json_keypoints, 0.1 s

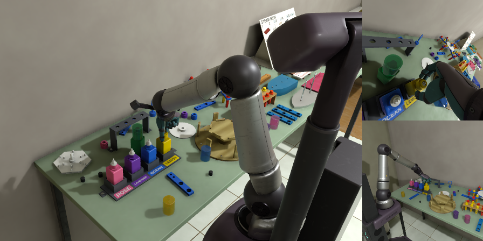R 533 -87 110, -1 1 -100, 59 -80 -1, 37, tips 15 21 125, 23 73 126, 6 73 125, -10 40 66, -22 40 59. Base. Camera -188 667 880, 54 -63 -56, -74 -67 5
{"arm": {"points": [533.8, -87.5, 230.4, 515.5, -63.8, 110.7, 549.5, -109.8, 110.1], "thumb": [15.1, 20.7, 124.5], "index": [23.4, 72.5, 125.5], "middle": [6.2, 73.3, 125.4], "ring": [-9.8, 40.2, 65.8], "little": [-21.9, 39.8, 59.0]}, "base": [0.0, 0.0, 0.000]}

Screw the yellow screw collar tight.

{"arm": {"points": [532.8, -86.7, 230.7, 507.3, -72.5, 110.8, 557.2, -101.3, 110.6], "thumb": [14.9, 20.7, 124.5], "index": [24.0, 73.3, 125.5], "middle": [6.2, 73.2, 125.4], "ring": [-9.9, 40.3, 65.4], "little": [-20.8, 38.8, 59.9]}}
